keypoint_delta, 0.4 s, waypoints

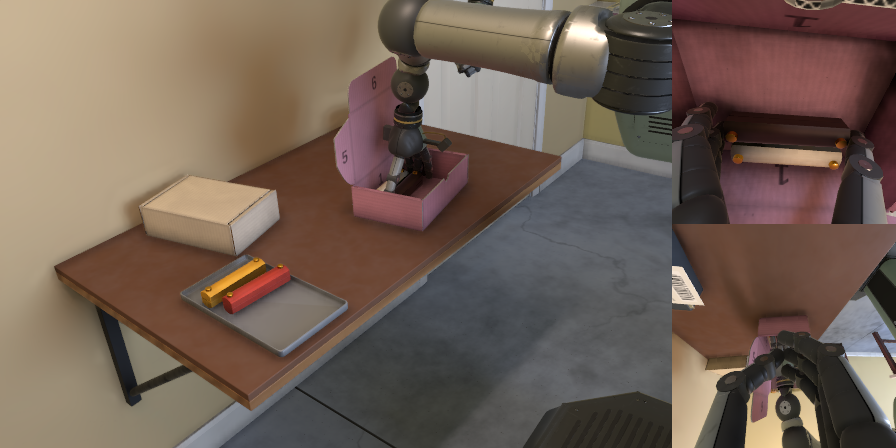R 266 482 1555, -30 82 -49, 86 1 -51, 0, tips 0 -8 145, 23 2 146, 0 6 148, -23 2 146. L 95 666 1324, -8 100 4, -52 -1 -85, 126, tips 0 82 142, 23 -80 144, 0 -70 146, -23 -79 145. Base. Camera 695, -4 49 87, 100 8 0

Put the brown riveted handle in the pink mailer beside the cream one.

R499499499498501503506502499t500502500i500500500m500497499r500499500 L501496500499500499499501499t500505496i500496497m500494499r500495497 B500500500
